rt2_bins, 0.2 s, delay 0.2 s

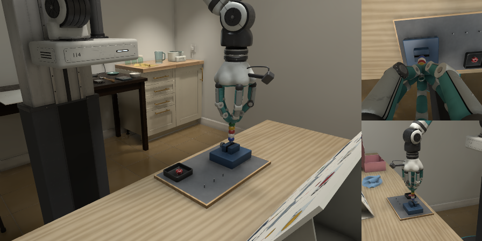R 647 108 139, 0 0 -100, -91 -42 0, 8, tips 0 -11 147, 10 -4 147, 7 10 147, -8 11 147, -12 -4 147. Camera 976 -509 368, -60 73 -33, 77 64 -2

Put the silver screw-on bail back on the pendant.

0 128 128 128 128 128 129 244 128 122 131 134 126 130 134 136 133 126 134 130 120 125 132
